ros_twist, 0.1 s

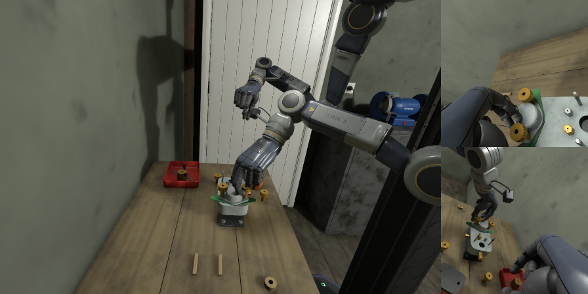R 396 -257 227, 16 27 -95, 48 82 31, 10, tips 15 29 125, 15 65 125, 6 43 74, -10 40 66, -21 39 59. L 426 37 113, 0 0 -100, -82 -57 0, 29, tips 15 -25 124, 24 -69 125, 6 -69 126, -10 -40 66, -21 -39 59. Base. Camera 534 518 430, -6 -92 -39, -100 4 6

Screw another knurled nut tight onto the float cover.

right_twist: {linear: {x: 0.000, y: 0.000, z: 0.000}, angular: {x: 0.00, y: 0.00, z: 0.00}}
right_gripper: {position: 0.010}
right_thumb: {thumb_x: 0.000, thumb_y: 0.000, thumb_z: 0.000}
right_index: {index_x: 0.000, index_y: 0.000, index_z: 0.000}
right_middle: {middle_x: 0.000, middle_y: 0.000, middle_z: 0.000}
right_ring: {ring_x: 0.000, ring_y: 0.000, ring_z: 0.000}
right_little: {little_x: 0.000, little_y: 0.000, little_z: 0.000}
left_twist: {linear: {x: 0.000, y: 0.000, z: 0.000}, angular: {x: 0.00, y: 0.01, z: 1.89}}
left_gripper: {position: 0.028}
left_thumb: {thumb_x: -0.001, thumb_y: -0.026, thumb_z: 0.000}
left_index: {index_x: 0.000, index_y: 0.025, index_z: 0.000}
left_middle: {middle_x: 0.000, middle_y: 0.025, middle_z: 0.005}
left_ring: {ring_x: 0.000, ring_y: 0.000, ring_z: 0.000}
left_little: {little_x: 0.000, little_y: 0.000, little_z: 0.000}
cmd_vel: {linear: {x: 0.000, y: 0.000}, angular: {z: 0.00}}
